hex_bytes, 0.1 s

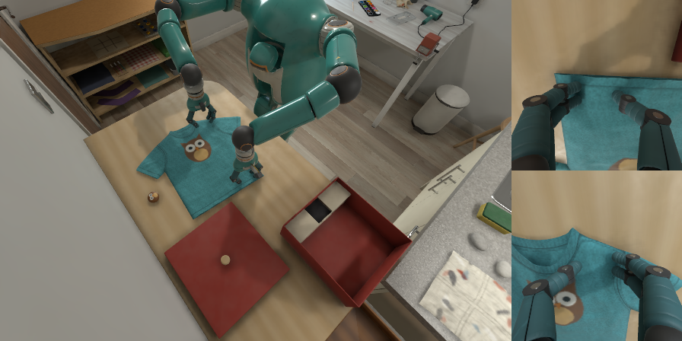R -213 772 673, -1 100 1, 81 1 58, 43, tips 0 -31 146, 12 30 147, -12 30 147. L -25 781 414, 1 100 0, -82 0 -57, 43, tips 0 31 146, 12 -30 147, -12 -30 147. Base. Camera 799, 1 87 49, 100 -1 0

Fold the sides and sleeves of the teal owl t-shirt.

7FF7FC816800800800A6F8008008008008008008008008007FE8028078077FB7F5A6A800800800800800800800800800800800800
